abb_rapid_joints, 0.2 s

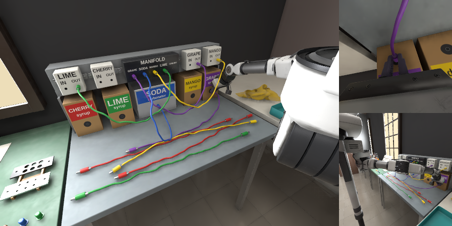R joints 65 91 -110 63 105 -35 -6, 900 -375 68, 62 0 -78, 1 100 0, 14. Torso joints 645. Base. Camera 184 253 499, 77 -34 -54, -43 -90 -5
MoveAbsJ [65.4,91.3,-109.9,62.9,104.9,-34.7,-6.3], vmax, fine, tool0;
g_MoveTo 13.9;
Set_torso [644.6];
Set_base [0.0,0.0,0.0];

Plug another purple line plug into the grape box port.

MoveAbsJ [62.6,90.0,-108.8,58.1,105.8,-36.5,-8.5], vmax, fine, tool0;
g_MoveTo 0.3;
Set_base [0.1,0.0,0.0];
